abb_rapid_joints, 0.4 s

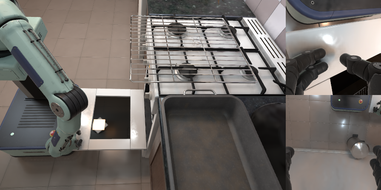R joints -20 12 -1 98 -47 92 -94, 500 -190 1158, 0 0 -100, 0 100 0, 152, tips 0 -92 177, 15 90 178, -15 90 178. L joints 51 104 9 81 -108 52 30, 220 323 312, -47 4 -88, -88 7 47, 25, tips 0 24 176, 15 -25 179, -15 -22 178. Torso joints 495. Camera 613 672 1379, -56 7 -82, 4 100 5
T_ROB_R: MoveAbsJ [-19.7,11.5,-1.5,98.4,-46.7,92.3,-93.8], vmax, fine, tool0;
T_ROB_R: g_MoveTo 152.3;
T_ROB_R: Set_thumb [0.0,-91.8,176.7];
T_ROB_R: Set_index [15.2,90.2,178.2];
T_ROB_R: Set_middle [-15.2,90.2,178.2];
T_ROB_L: MoveAbsJ [51.4,103.6,9.0,81.2,-108.2,51.8,29.7], vmax, fine, tool0;
T_ROB_L: g_MoveTo 25.3;
T_ROB_L: Set_thumb [0.0,24.3,176.5];
T_ROB_L: Set_index [15.2,-24.7,179.0];
T_ROB_L: Set_middle [-15.2,-22.3,178.1];
Set_torso [495.5];

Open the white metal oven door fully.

T_ROB_L: MoveAbsJ [51.4,104.1,8.8,80.6,-108.4,51.5,29.8], vmax, fine, tool0;
T_ROB_L: g_MoveTo 26.2;
T_ROB_L: Set_thumb [0.0,24.1,176.1];
T_ROB_L: Set_index [15.2,-26.2,179.3];
T_ROB_L: Set_middle [-15.2,-22.2,177.7];
